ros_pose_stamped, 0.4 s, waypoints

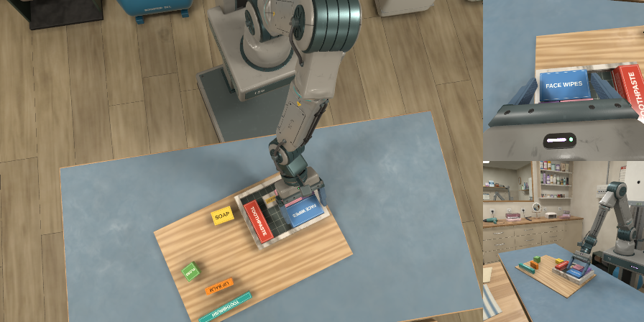R 559 -84 68, 70 5 -71, 8 -100 1, 104. Base. Camera 564 -270 1105, -19 7 -98, 36 93 -1
pose: {position: {x: 0.5591, y: -0.0836, z: 0.0676}, orientation: {x: -0.923, y: -0.036, z: -0.382, w: 0.012}}
gripper: {position: 0.1036}
base: {forward: 0.0000, left: 0.0000, turn_left: 0.000}

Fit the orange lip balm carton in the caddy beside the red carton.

pose: {position: {x: 0.5855, y: -0.1604, z: 0.0916}, orientation: {x: -0.925, y: -0.040, z: -0.378, w: 0.017}}
base: {forward: 0.0001, left: 0.0000, turn_left: 0.001}
